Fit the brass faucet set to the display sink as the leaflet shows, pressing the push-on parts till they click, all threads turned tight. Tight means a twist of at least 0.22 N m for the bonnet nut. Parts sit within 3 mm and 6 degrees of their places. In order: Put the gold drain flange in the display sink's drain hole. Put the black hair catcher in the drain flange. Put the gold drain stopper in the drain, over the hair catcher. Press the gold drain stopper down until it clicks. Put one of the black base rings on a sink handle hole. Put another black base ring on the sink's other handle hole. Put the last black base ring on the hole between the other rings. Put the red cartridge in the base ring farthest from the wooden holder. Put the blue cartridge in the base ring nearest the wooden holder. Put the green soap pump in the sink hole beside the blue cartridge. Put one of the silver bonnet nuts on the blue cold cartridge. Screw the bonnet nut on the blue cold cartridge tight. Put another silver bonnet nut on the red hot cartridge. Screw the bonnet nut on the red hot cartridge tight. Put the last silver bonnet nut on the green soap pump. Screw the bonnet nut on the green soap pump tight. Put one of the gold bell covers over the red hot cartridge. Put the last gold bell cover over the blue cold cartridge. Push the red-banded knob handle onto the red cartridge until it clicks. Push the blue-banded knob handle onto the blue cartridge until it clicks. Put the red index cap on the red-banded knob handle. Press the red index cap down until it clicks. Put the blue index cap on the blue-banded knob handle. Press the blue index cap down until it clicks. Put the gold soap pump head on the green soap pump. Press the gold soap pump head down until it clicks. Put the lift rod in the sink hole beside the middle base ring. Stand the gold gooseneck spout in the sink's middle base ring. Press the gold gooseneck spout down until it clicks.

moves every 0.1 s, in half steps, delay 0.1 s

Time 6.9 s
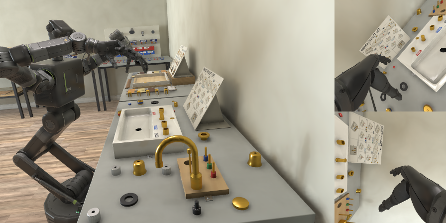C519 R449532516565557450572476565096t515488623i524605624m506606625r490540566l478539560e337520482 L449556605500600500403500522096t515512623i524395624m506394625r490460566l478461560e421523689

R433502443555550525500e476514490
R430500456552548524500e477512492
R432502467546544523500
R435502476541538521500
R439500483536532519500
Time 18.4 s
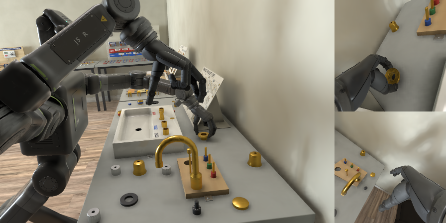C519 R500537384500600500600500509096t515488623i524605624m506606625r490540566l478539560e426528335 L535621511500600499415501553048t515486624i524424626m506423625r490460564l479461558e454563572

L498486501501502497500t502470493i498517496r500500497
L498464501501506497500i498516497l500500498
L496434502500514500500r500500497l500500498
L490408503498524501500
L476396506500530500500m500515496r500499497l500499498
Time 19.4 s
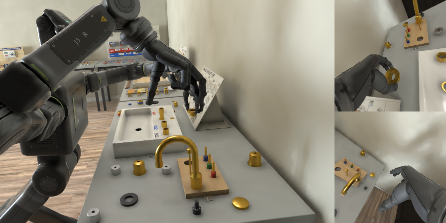C519 R500537384500600500600500509096t515488623i524605624m506606625r490540566l478539560e426528335 L521589515502600500439501579047t515486624i524425626m506424625r490459557l478459552e447552580

L390492533498532501500e428504553
L386504533500532500500e423506551
L387508532501532502500r499498499e424510544
L387510532499534503500e424508537
L387510532499534503500
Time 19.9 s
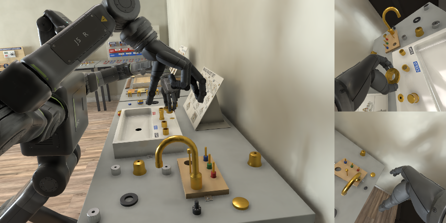C519 R500537384500600500600500509096t515488623i524605624m506606625r490540566l478539560e426529335 L493588523502600499465501594047t515486624i524425626m506424625r490457556l478458551e429554593

L387514530501534502500
L391520530501532502500
L391532530499534503500
L402546529499532503500
L418562524501532502500
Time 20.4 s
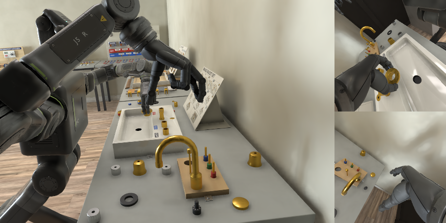C519 R500537384500600500600500509096t515488623i524605624m506606625r490540566l478539560e426528335 L464594531501600499495501600047t515486624i524425626m506424625r489457556l478458551e407555600

L441568516501528502500
L465560507499520503500
L484542504499514503500
L495528503501508502500
L498518501500506500500
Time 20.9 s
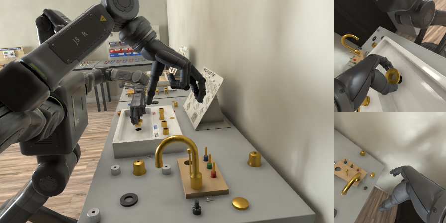C519 R500537384500600500600500509096t515488623i524605624m506606625r490540566l478539560e426528335 L453608534500600499514501599047t515486624i524425626m506424625r489457556l478458551e397557602

L500510500
L500504500500502500500
hold
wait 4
L502500499
hold
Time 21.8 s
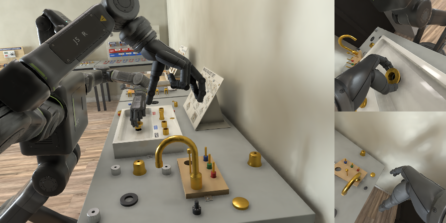C519 R500537384500600500600500509096t515488623i524605624m506606625r490540566l478539560e426528335 L453611534500600499517501599047t515486624i524425626m506424625r489457556l478458551e398557601

hold
hold
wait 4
L501502502
L501504502
L499506503
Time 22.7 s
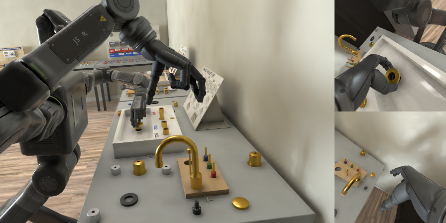C519 R500537384500600500600500509096t515488623i524605624m506606625r490540566l478539560e426528335 L454611534500600499516501599047t515486624i524425626m506424625r489457556l478458551e399558601

L499504503
L501504502
L500504500i497517496m501515496
L499504498
L500504500
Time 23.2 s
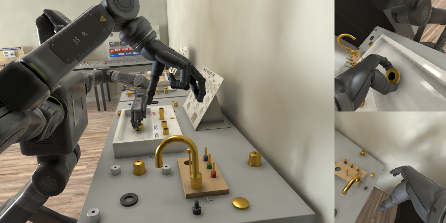C519 R500537384500600500600500509096t515488623i524605624m506606625r490540566l478539560e426528335 L454613534500600499516501599047t515486624i524425625m507424625r489457556l478458551e398558601

L500506500
L500508500
L500510500
L500510500
L500508500
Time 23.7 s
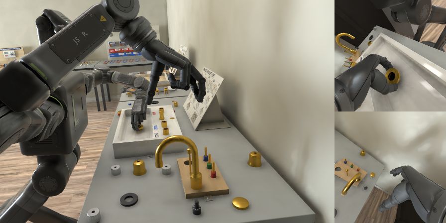C519 R500537384500600500600500509096t515488623i524605624m506606625r490540566l478539560e426528335 L454615534500600499516501599047t515486624i523425625m507424625r489457556l478458551e399558601

L500506500
hold
hold
hold
R512506505500496500500t500505501i500491501m500494500 Lt501484498i499508499m500508499
R526518513500492500500t500511501i500486501m500489500e518508504 Lt501500500i500501500m500501500
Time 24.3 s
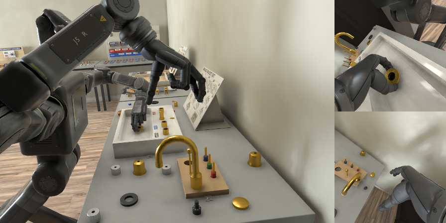C519 R500537384500600500600500509096t515488623i524605624m506606625r490540566l478539560e426528335 L454617534500600499516501599047t515486624i523425625m507424625r489457556l478458551e399559601

R537544521500486500500t500511501i500486500m500488500 Lt500501500i500499500m500499500
R543570524500482500500t500513500i500489500m500488500 Lt500501500i500498500m500498500
R538588520500480500500t500512500i500488500m500488500 Lt500501500i500498500m500498500
R532598517500480500500t500513500i500487500m500488500 Lt500502500i500497500m500498500
R522602511501478497500t500513500i500488500m500488500 Lt500505500i500493500m500494500r500502504l501502502
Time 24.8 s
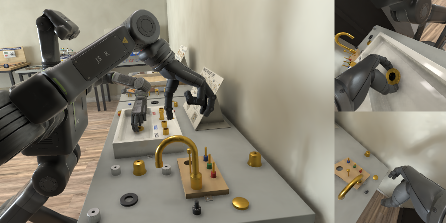C519 R509551389499600500598501522068t515504624i524586625m506589625r490540566l478539560e431533335 L454617534500600499516501599052t515489624i523422626m507421626r489457556l478458551e399559601

R515602508501478497500t500512500i500489500m500488500 L500496500t500503500r500501503l500501503
R507604505502478499500t500510500i500495500m500488500 L498482501500498500500r500502507l501502506
R505604504502480499500t500507500i500496500m500495500e492526493 L499462503500494500500t500501500i500497500m499497500r500500504l500500504
R501606502502480499500t500502500m500496500 L501446518500484500500r500500504
R501602502501480497500t500499500i500499500m500499500 L501442536500472500500r500500502l500500502
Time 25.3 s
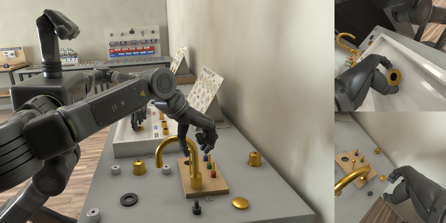C519 R513579391500600500591500541036t515521624i524572625m506572625r490540566l478539560e430542333 L454613535500600499515501599062t515492625i524415626m507415626r490459562l478460556e398558602

R500598500499480498500t501511498i499493499m500492498r500500499l501500499 L505450559500466500500r500500502
R500588500499482498500t500502500i500499500m500499500r500500501l501500500 L508458578500462500500
R500564500500488500500t500511498i500495499m500495499r500500499l500500499 L508472587500462500500r500500501l501500501
R500544500500492500500t499496501i501503501m500503501r500500501l500500501 L509482591501462502500r500501501
R500526500500494500500i500503500 L509490591501462502500e451496495
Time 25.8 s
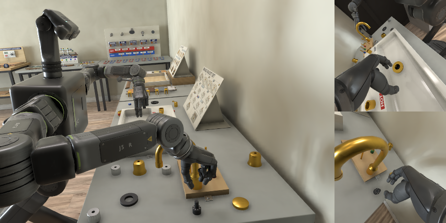C519 R513602391500600500584500555026t516527624i523567625m506568625r490540566l479539559e430548332 L455601550501600499485501599064t515493625i524414626m506414626r490458564l478460558e383553601

R500518500 L511494594500460500500r500501501l500501501e455498493
R500510500500498500500 L510496593500462500500e462500493
R500506500l500500499 L510496593500462500500
L509496591502462499500
L510496593503460501500
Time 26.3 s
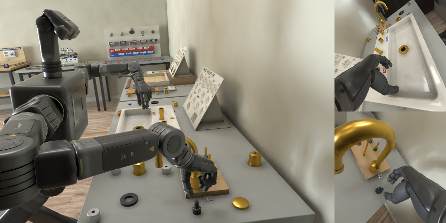C519 R513607391500600500582499558032t515523625i523570625m506570625r490540566l479539560e430549332 L458600575501600498452502588064t515493625i524414626m506414626r490460566l478461560e372552600

L509496591503462501500l501500500
L511496592500462500500
L510496590500462500500
L510496593500460500500
L509496591502460499500
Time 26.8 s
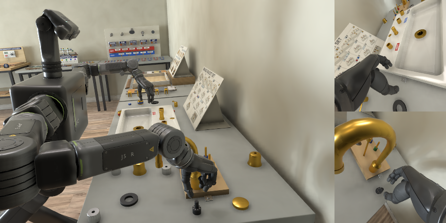C519 R513607391501600500582499557032t515523625i523570625m506570625r490540566l478539559e430549332 L460599599501600499425501566064t515493625i524414626m506414626r490460566l479461560e370551599

L510496590502462499500
L511494592503462501500
L511494592503462501500
L509496591502462499500
L509496591500462500500
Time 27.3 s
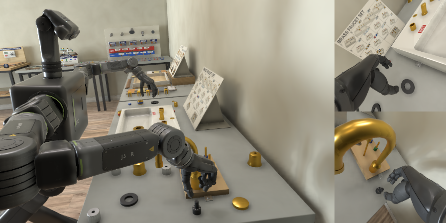C519 R513607391501600500582499557032t515523625i523570625m506570625r490540566l478539559e430549332 L463598623501600500407501535064t515493625i524414626m506414626r490460566l479461560e373551600

L510496590500462500500
L510496590502460499500
L510500590503460501500
L510504590503462501500
L509514588501462502500
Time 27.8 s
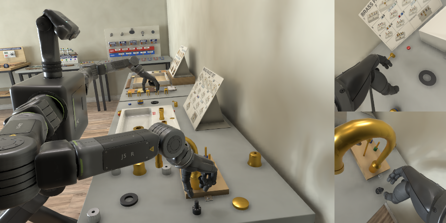C519 R513607391501600500582499557032t515523625i523570625m506570625r490540566l478539559e430549332 L465598647501600499400501501064t515493625i524414626m506414626r490460566l479461560e382553601

L510522586502462499500
L509538575502462499500
L508552564503462501500
L505552543503468501500
L504546523503476501500
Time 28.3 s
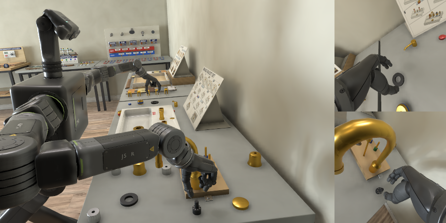C519 R513607391501600500582500557032t515523625i523570625m506570625r490540566l478539559e430549332 L467606669501600499406501467064t515493625i524414626m506414626r490460566l479461560e397557602

L502534508502484499500
L501522502502490499500
L499512498500494500500
L499506498
L501500497500498500500
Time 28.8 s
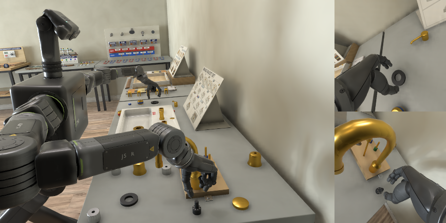C519 R513607391501600500582500557032t515523625i523570625m506570625r490540566l478539559e430549332 L468615672501600500411501454065t515493625i524414626m506414626r490460566l479461560e399559601

L501498497
hold
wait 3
R501500497
R502502495
hold
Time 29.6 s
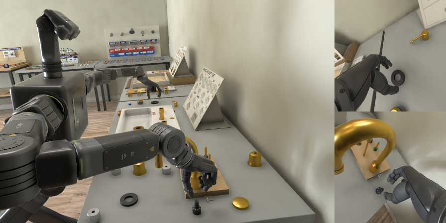C519 R513607391501600500582500557032t515523625i523570625m506570625r490540566l478539559e430549332 L468616672501600500412501453065t515493625i524414626m506414626r490460566l479461560e399559601

hold
hold
L499496498
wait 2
R497516499502498499500
R496532500
R495540498
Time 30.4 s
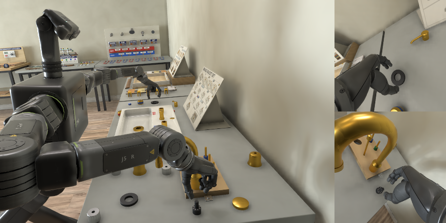C519 R513610391501600501581499558032t515523625i523570625m506570625r490540566l478539559e430549332 L468615672501600500412501453065t515493625i524414626m506414626r490460566l479461560e398559601

R497538499
R499530498e508498502
R499518498
R499508498
hold
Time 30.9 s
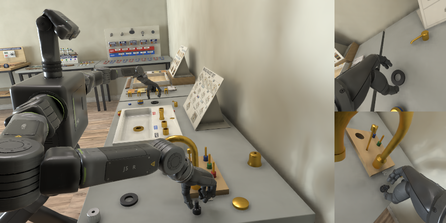C519 R513617391501600501581499558032t515523625i523570625m506570625r490540566l478539559e431550332 L468615672501600500412501453065t515493625i524414626m506414626r490460566l479461560e398559601

hold
Rt500504500i500498500m500497500
Rt500506500i500496500m500495500
Rm500495500
Rt500505500i500496500m500495500
Rt500505500i500496500m500495500
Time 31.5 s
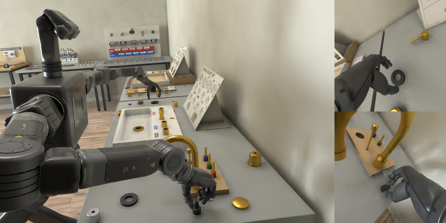C519 R512618391501600501581499558022t515529625i523567625m506565625r490540566l478539559e431550332 L468615672501600500412501453065t515493625i524414626m506414626r490460566l479461560e398559601

Ri500496500m500495500
Rt500505500i500496500m500495500
Rt500505500i500496500m500495500
Rt500505500i500496500m500495500
Rt500505500i500496500m500495500
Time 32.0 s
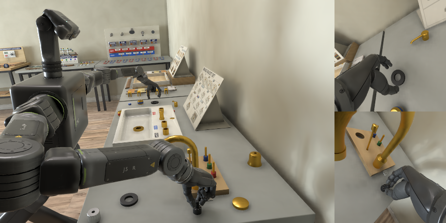C519 R512618391501600501581499558009t515536625i523561625m506558626r490540566l478539559e431550332 L468615672501600500412501453065t515493625i524414626m506414626r490460566l479461560e398559601

Rt500505500i500496500m500494500
Rt500502499i501500500m500499499
Rt501507497i500498499m500498498r500500499
Rt501513495i499495498m500496497r500500497l501500497
Rt501515495i498493498m500494497
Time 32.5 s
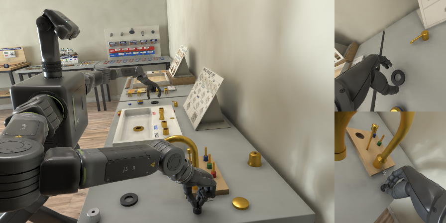C519 R512618391501600501581499558003t515539624i524559625m506555625r490540566l478539559e431550332 L468615672501600500412501453065t515493625i524414626m506414626r490460566l479461560e398559601

Rt501513495i498492497r500500497
R501496497t501507498i498493498m500498499r500500497l501501497
R501476497500498500500i498492497
R501452497500496500500r500500497
R500422500500490500500r500500497l500500498
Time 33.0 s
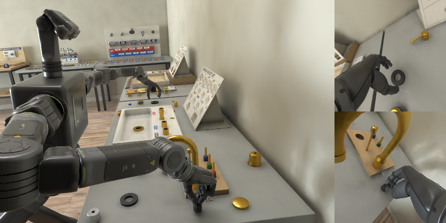C519 R513615391501600501581499559001t515540624i524560626m506552624r490540561l479540555e431550332 L468615672501600500412501453065t515493625i524414626m506414626r490460566l479461560e398559601

R500402500500486500500
R499390498500482500500t501508497r500501497l500500498
R499386498500482500500t501509496l500501498
R499384498500482500500t501511496i499491497e509468509
R500386500501482502500t502512496i498490497m500499500r500501499
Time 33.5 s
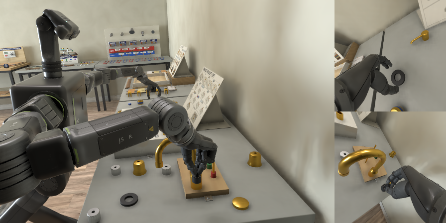C519 R512588391501600501572499569001t515540624i524560625m506552624r490541557l479541552e429546332 L468615672501600500412501453065t515493625i524414626m506414626r490460566l479461560e398559601

R498386508501482502500t501509497i498491497l500501499
R492392518500482500500t501507498i498492497m500500501r500501499
R483404539500482500500r499501499
R474420562500482500500r499501499e526458522
R465450583500482500500e520460521
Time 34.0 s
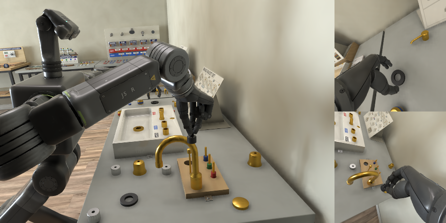C519 R510561397501600501560499580001t515540624i524560625m506552625r490542556l478542551e434537336 L468615672501600500412501453065t515493625i524414626m506414626r490460566l479461560e398559601

R459480595500482500500
R455506602501482502500
R459520600501482502500
R458528598500482500500t502509497i498492497m500500499r500501500e533480527
R456530599500482500500t502508498m500501500e535478531
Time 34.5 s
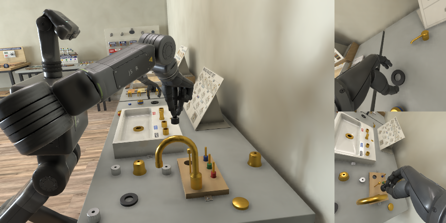C519 R499559423500600500546499589001t515540624i524560625m506552625r490542556l478542551e441530341 L468615672501600500412501453065t515493625i524414626m506414626r490460566l479461560e398559601

R457530601502482499500t502509497e539476538
R457532601503482501500t502510496i498490497m500499500e545478544
R458530598503482501500t502509497i499491497m501500500e547476552
R460530597502482499500t502510497i498490497m500499500
R460530597500482500500t502511496i498489496m500499499
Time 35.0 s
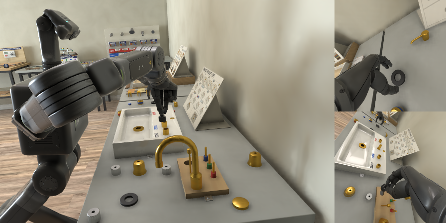C519 R488567450500600501530499595001t515540624i524560625m506552624r490543556l478542551e452524352 L468615672501600500412501453065t515493625i524414626m506414626r490460566l479461560e398559601

R457528596500482500500
R456528599502482499500t501510497m500499500e548476583
R456528599502484499500t502511496e543476588
R458528598503484501500t502512496i498488496e543484595
R458530598503482501500e540490599
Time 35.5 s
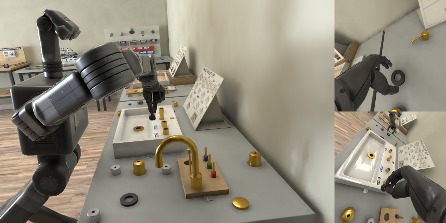C519 R478576476500600500515500599000t515540624i524560625m506552625r490543556l478542551e465518372 L468616672501600500412501453065t515493625i524414626m506414626r490460566l479461560e398559601

R458530598502482499500e535494606 L500496496
R458530598500482500500e530500609
R456528599500482500500e525506612
R456528599502482499500e518512613
R458530598502482499500e513518607
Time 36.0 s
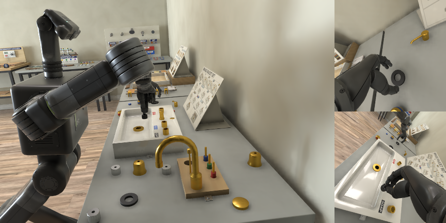C519 R467584503500600500498500600000t515541624i524559625m506552625r490543556l478542551e474517399 L468615672501600500412501453065t515493625i524414626m506414626r490460566l479461560e398559601

R459532595502482499500e507528610
R459536595502482499500e508548607
R460538590502484499500e511574596
R469536569503486501500e510580572
R478530548502490499500e505570554
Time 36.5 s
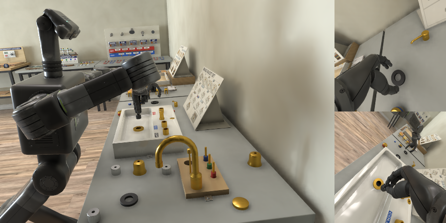C519 R456593528500600500483500598000t515541624i524559625m506552625r490543556l478542551e477528426 L468615672501600500412501453065t515493625i524414626m506414626r490460566l479461560e398559601

R488522527502494499500e501548536
R492518514502496499500t503508498i498491497m500501501e501536522
R497512504e502530512
R497508499500498500500m500501500e502526508
R499506498t502508497
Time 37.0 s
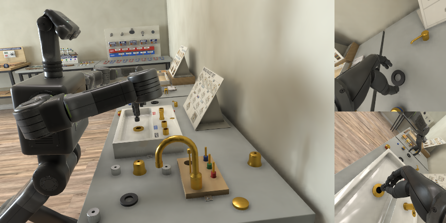C519 R454599534500600501478499598001t515540624i524559626m506552625r490543556l478542551e478541434 L468615672501600500412501453065t515493625i524414626m506414626r490460566l479461560e397559601

hold
hold
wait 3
R498496496
hold
hold
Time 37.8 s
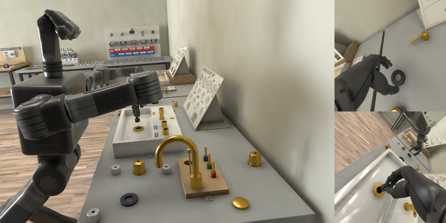C519 R454599534500600501478499597001t515540624i524559626m506552625r490543556l478542551e479543434 L468615672501600500412501453065t515493625i524414626m506414626r490460566l479461560e397559601

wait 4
R499500498
R499504498e500516504
R499508498e502526504
R499510498e502528504
R499512498e502528504
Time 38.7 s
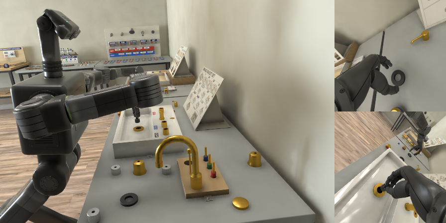C519 R454601534500600501478499597001t515540624i524559626m506552625r490543556l478542551e479545434 L468615672501600500412501453065t515493625i524414626m506414626r490460566l479461560e398559601

R499510498e500524504
R501508497e500524504
R499508498501500502500e500526504
R499510498e499522503
R499510498
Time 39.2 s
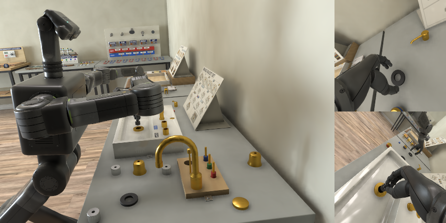C519 R454604534499600501478499597001t515540624i524559626m506552625r490543556l478542551e480552434 L468616672501600500412501453065t515493625i524414626m506414626r490460566l479461560e398559601

R501510497
R499510498
R499510498
R499510498
R499508498
